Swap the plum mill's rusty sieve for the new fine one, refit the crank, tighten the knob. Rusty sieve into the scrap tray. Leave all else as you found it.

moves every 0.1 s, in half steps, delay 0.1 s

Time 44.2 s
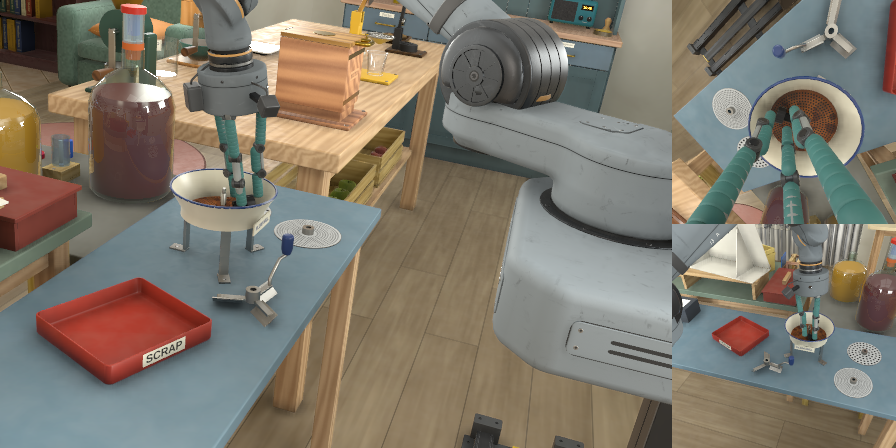C524 R480613523516599507488509401027e504505486

hold
hold
hold
hold
hold
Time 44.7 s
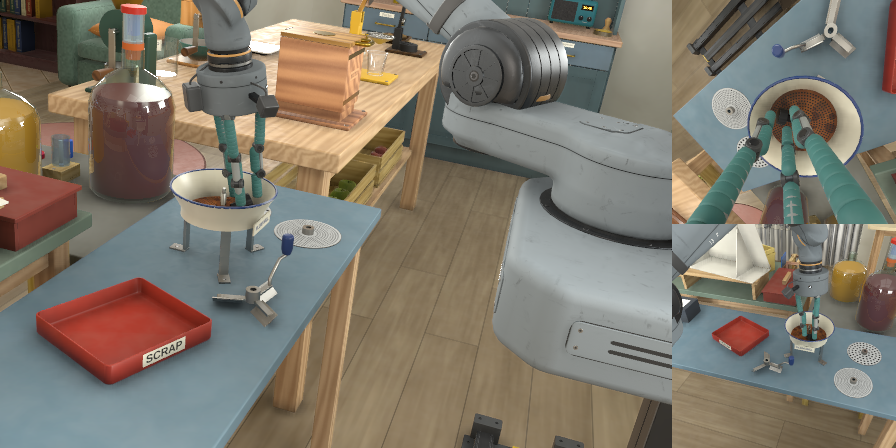C524 R480613523516599507488509401027e504505486

hold
R500502500
R500508500
R500510500
R500512500499500499500
R501510501
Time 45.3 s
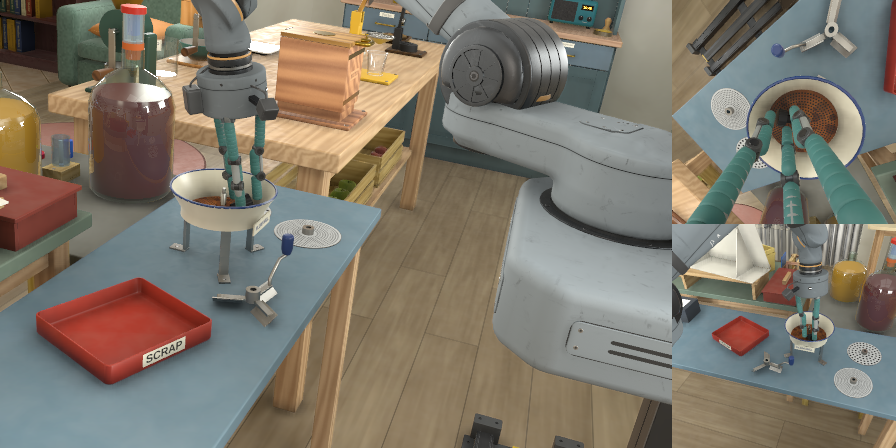C524 R480614523516599507488509401027e504506486

R501510501
R500508500
R500506500
R500504500
hold
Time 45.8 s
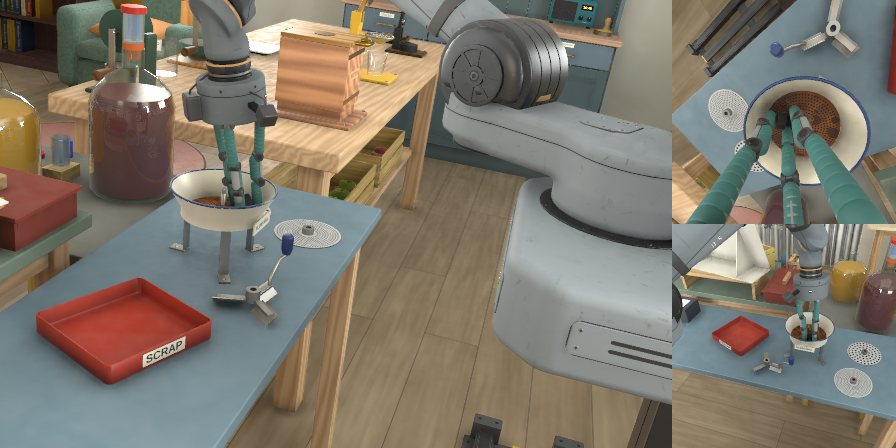C524 R480617523516598507488509401027e503508487

hold
R500500500500500500473
hold
hold
hold
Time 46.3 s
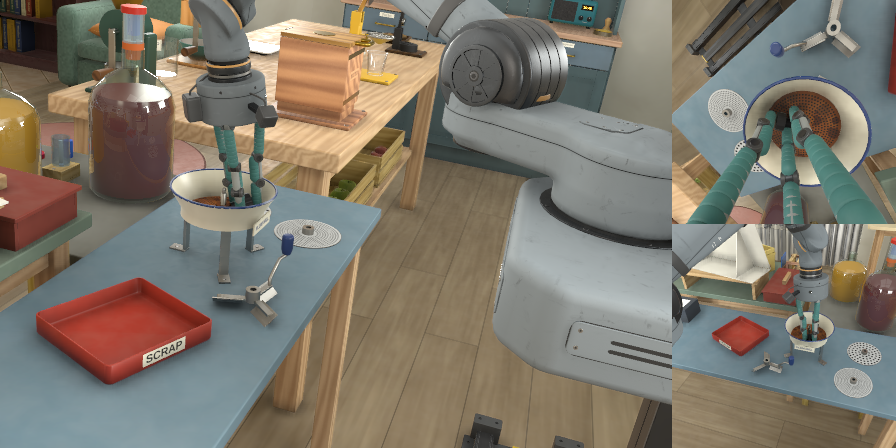C524 R480617523516598507488509401025e503508487

hold
hold
hold
hold
hold
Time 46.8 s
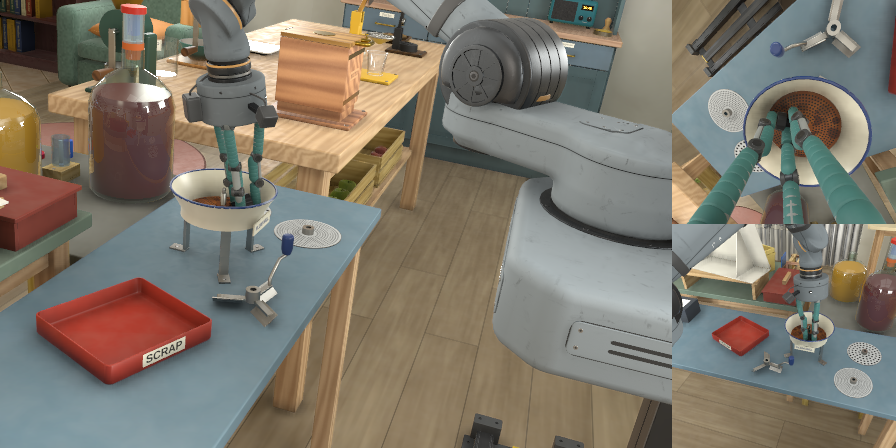C524 R480617523516598507488509401022e503508487

hold
hold
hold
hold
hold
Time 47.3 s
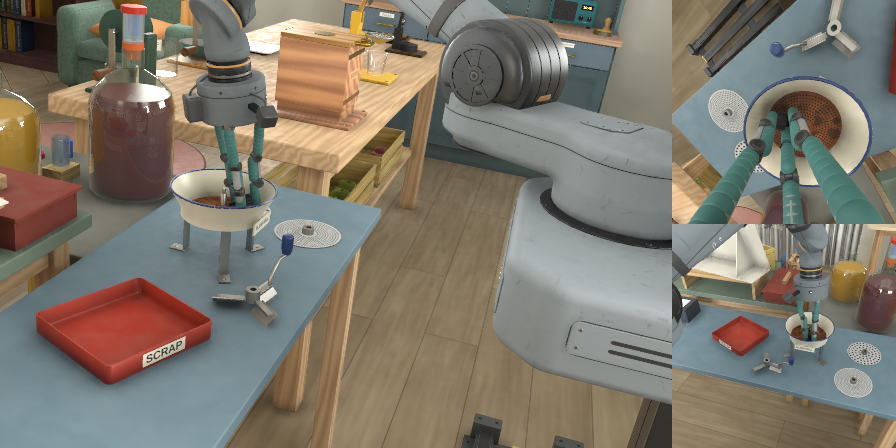C524 R481617523516598507488509401021e503508487

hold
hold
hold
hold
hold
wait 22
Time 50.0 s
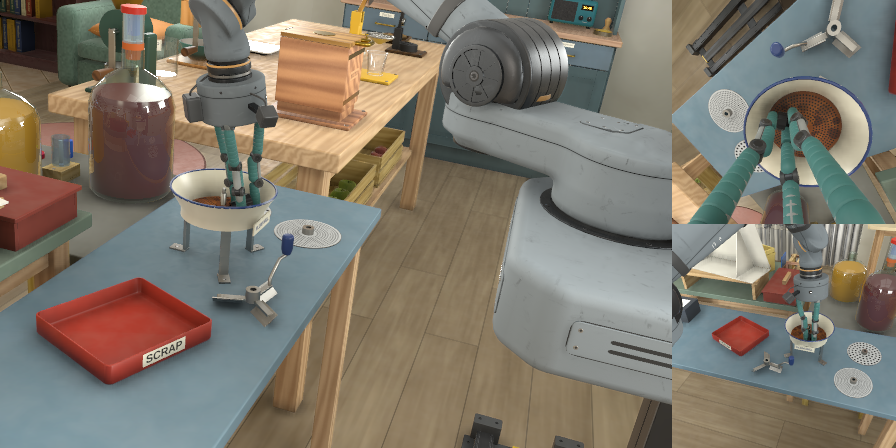C524 R481617523516598507488509401020e503508487

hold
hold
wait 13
R501484499
R503468500
R506458500
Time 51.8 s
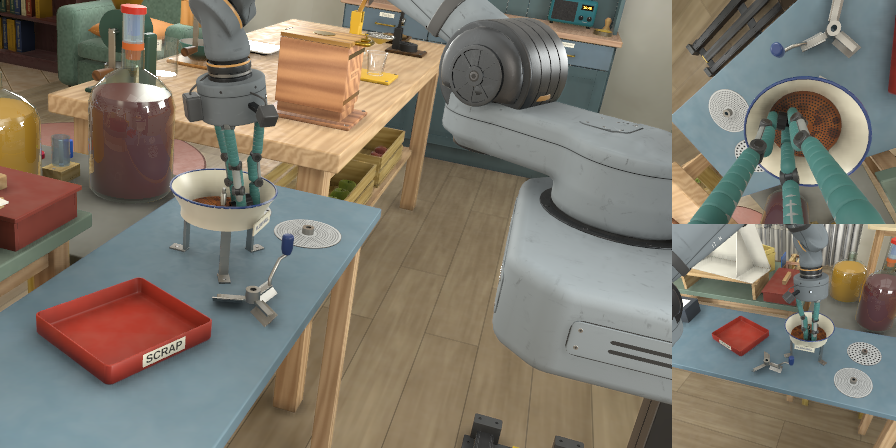C524 R480616523516598507488509401019e504507487

R511454501
R525452504500504500500
R541454506501508499500
R560468510500514497500
R573484512499518496500
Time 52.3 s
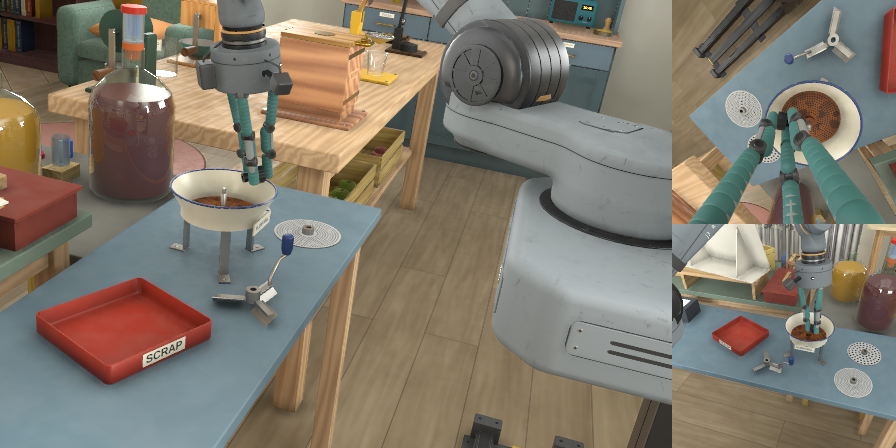C524 R486603524516598507486509401019e510497485

R577506513499520496500
R576524512500522494500
R568544509500522494500
R556558508502520496500
R538570506502516496500
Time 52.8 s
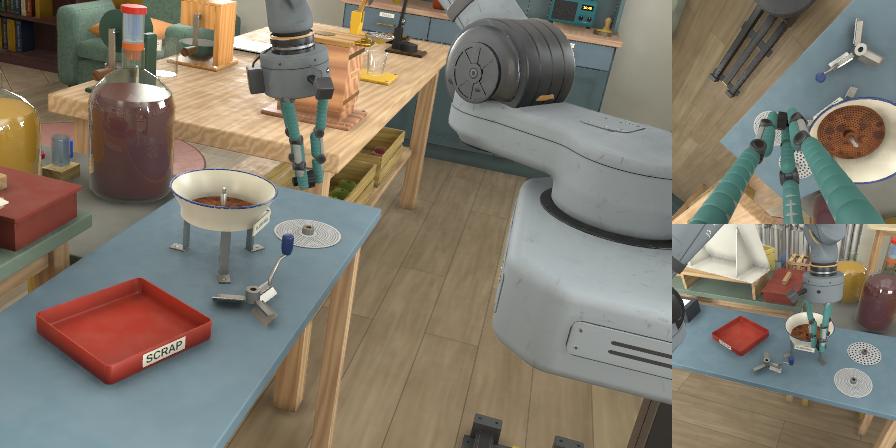C524 R506606527521598503468510406019e518495490

R520576504501512499500
R506580503
R499580501500502500500
R496568498
R496552498501500501500
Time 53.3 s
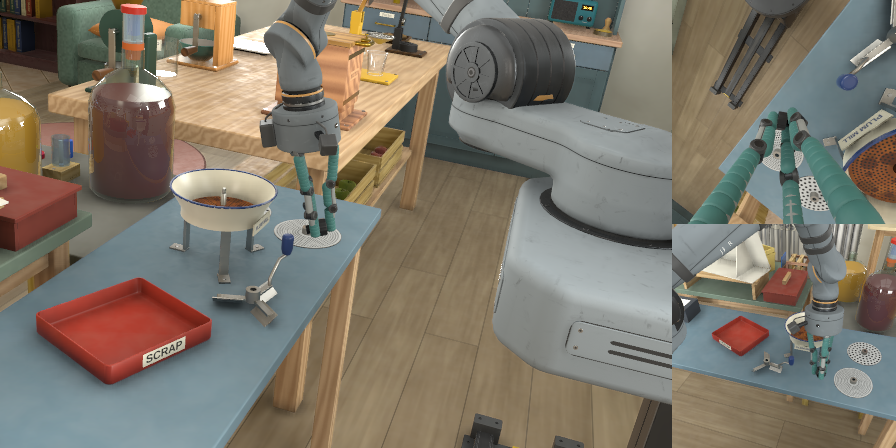C524 R511627528523597501459511410019e515508499

R497536500
R499524501
R500512500
hold
hold
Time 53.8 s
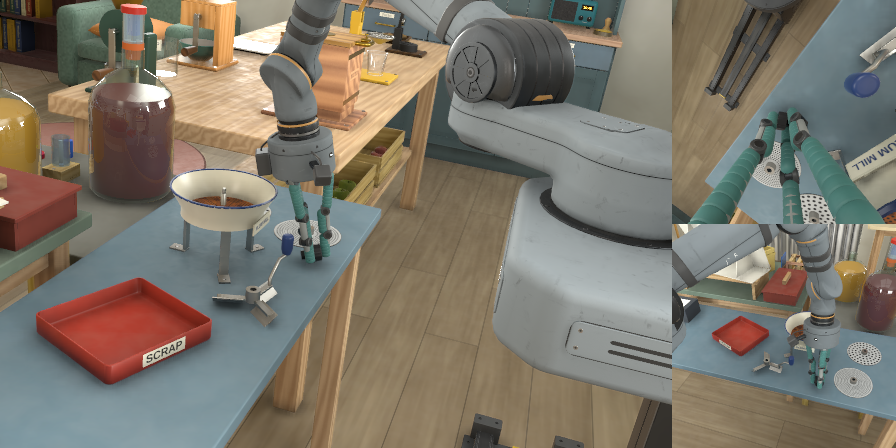C524 R510637528522597502459511410019e513515501

hold
R500500500
R500502500
R500504500
R499506501
R499506501
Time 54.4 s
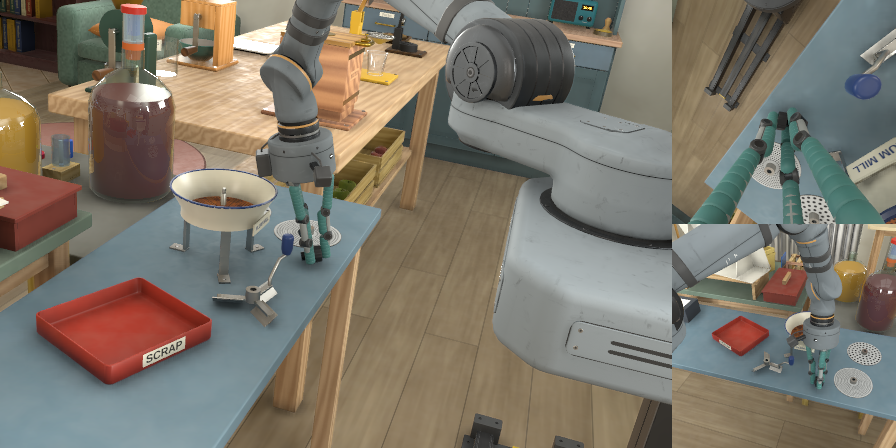C524 R511637527522597502459511410018e513515501

R500506500
R500500500
hold
hold
hold
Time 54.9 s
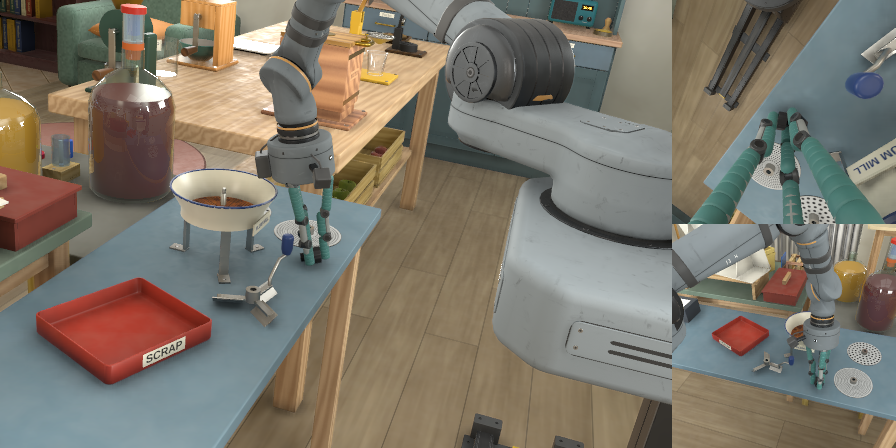C524 R510638528522597502459511410018e513516501

hold
hold
R500500500500500500513
hold
hold
hold
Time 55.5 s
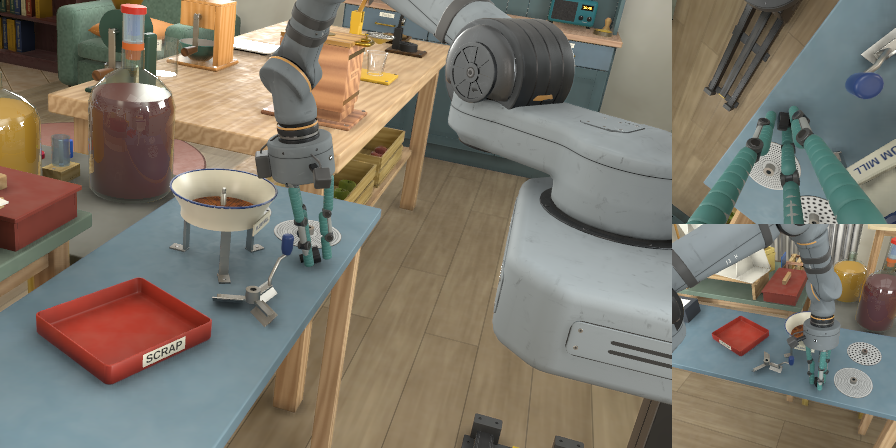C524 R510638528522597502459511410029e513516501

R500498500
R496482498
R493466498500502500503
R490464498498508504500
R493472498495516513500
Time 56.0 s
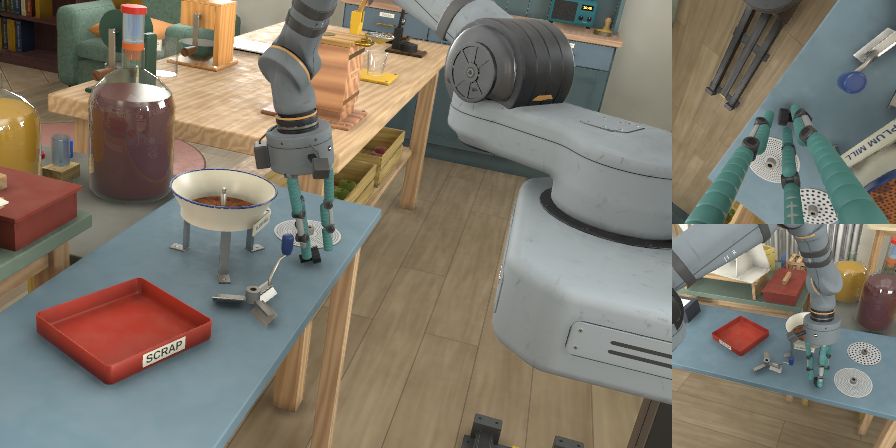C524 R509633527522598502457511410034e513513500

R499478499490530522500
R503482500487540531500
R506484500484550536500
R507486499483556540500
R510490499481560544500
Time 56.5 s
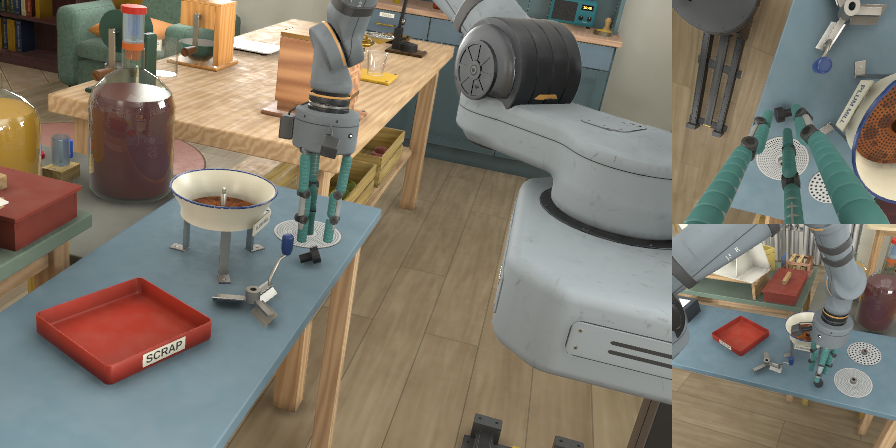C524 R509628527495599489429489430035e525506505

R514492503482560546500
R514494506482558543500
R514498506485554540500
R511506506488546535500
R507510505490536528500
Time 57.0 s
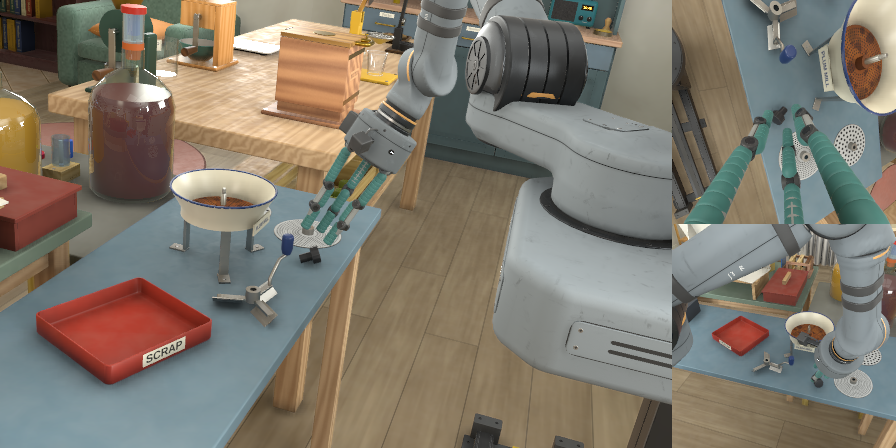C524 R513626527452587490416451477035e548506514

R503508503494522517500
R501504501497508506500
hold
hold
hold
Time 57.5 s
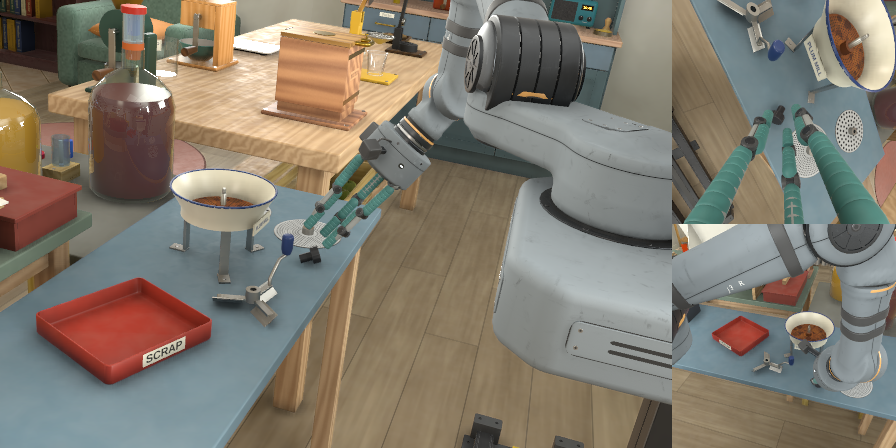C524 R513628528442581493419442491035e556510517

R500506500500496500500
R500514500500492500500
R500522500500494500500
R497526500500496500500
R497522500
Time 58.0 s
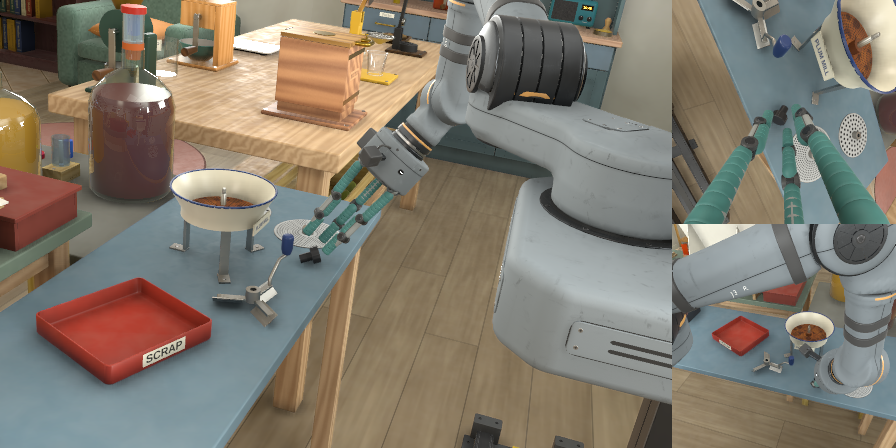C524 R513631528443581491420442487035e556513519

R496518498
R494518500
R492518500
R494510500
hold
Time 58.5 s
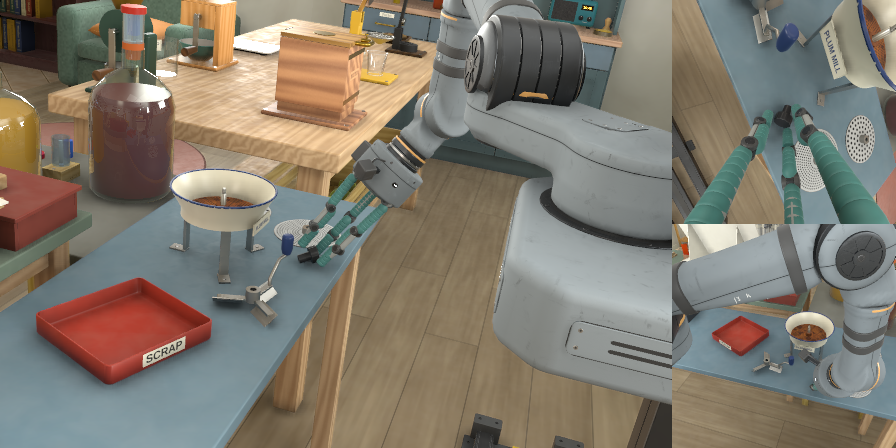C524 R512636528443581490420442487035e555519520

hold
R500500500500500500465
hold
hold
hold
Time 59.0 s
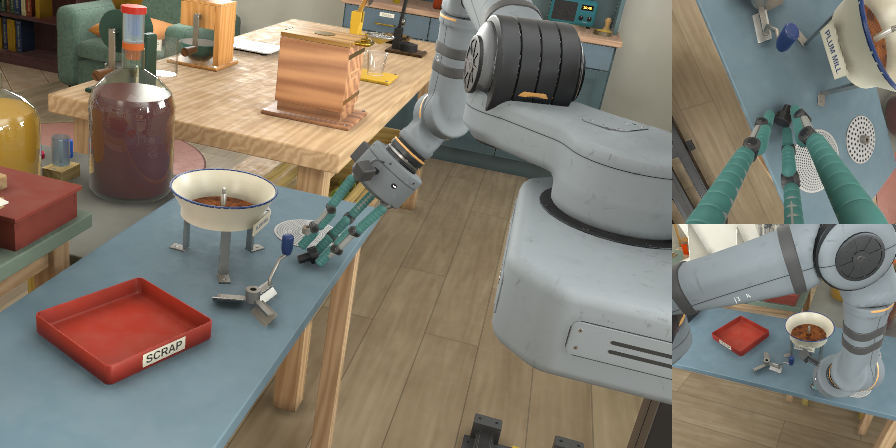C524 R511636528443581491420442487030e554519520

hold
hold
hold
hold
hold
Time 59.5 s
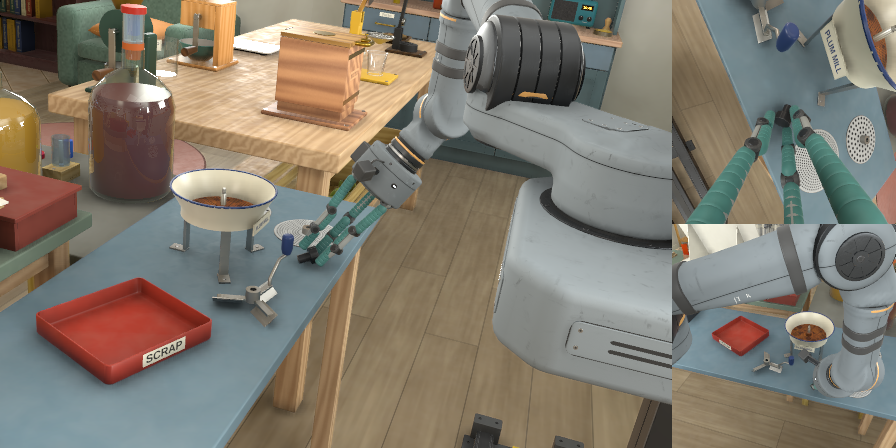C524 R512636528443581491420442487028e554519520

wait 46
R500492500
R500484500
R500476500
R500470500
R499474499
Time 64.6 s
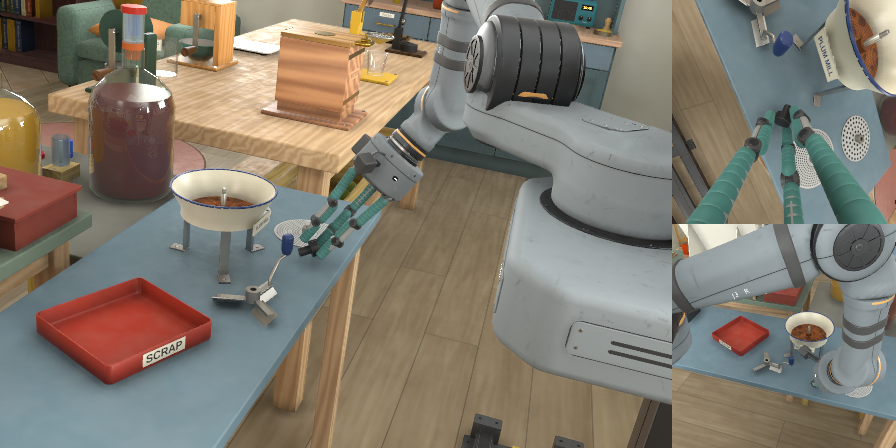C524 R512632528443581491420442487028e554516519

R499480499
R500490500
hold
R500500500
hold
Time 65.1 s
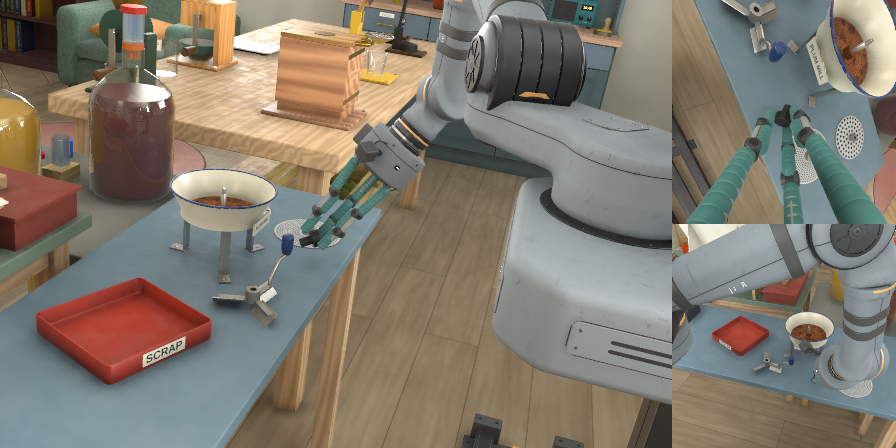C524 R512629528443581491420442487028e555512518

hold
hold
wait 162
R500500500507492493500
R500500500518484487500
R499502499526474479500
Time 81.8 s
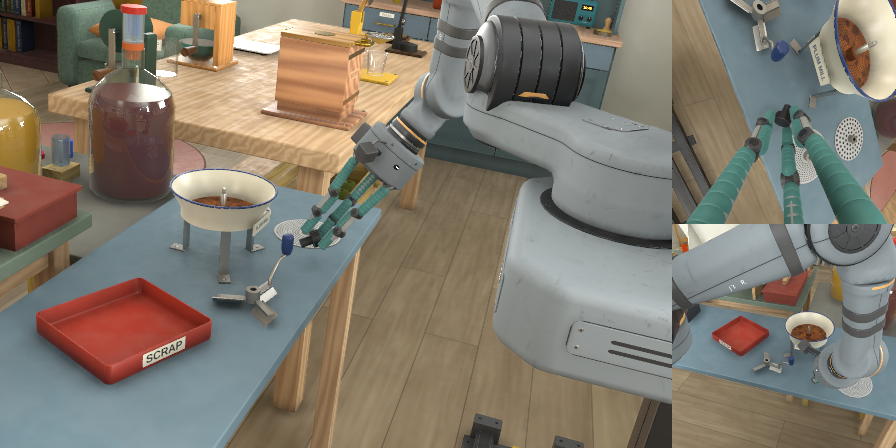C524 R512629528445583491419445481028e554511517

R499502499534466475500
R499502499537464472500
R499502499538464471500
R499500499538464471500
R499500499537464469500
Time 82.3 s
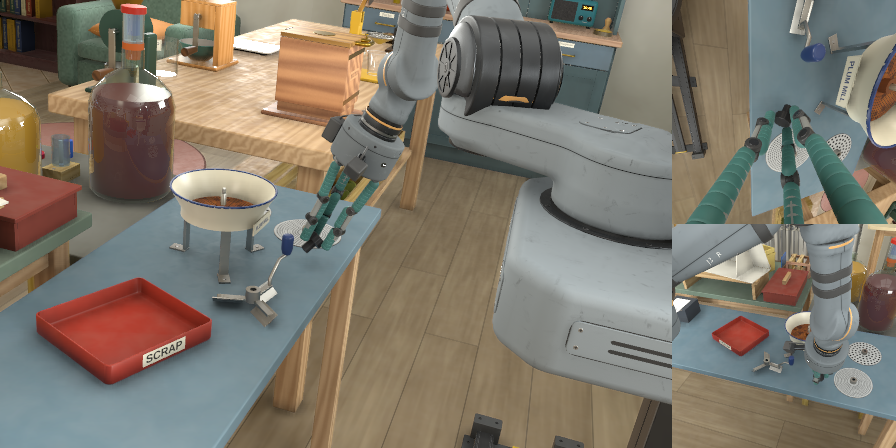C524 R511629528467594507421477443028e540504505

R499500501537464469500
R499500501538462471500
R499498499537464472500
R500496500537466472500
R500498500537466472500
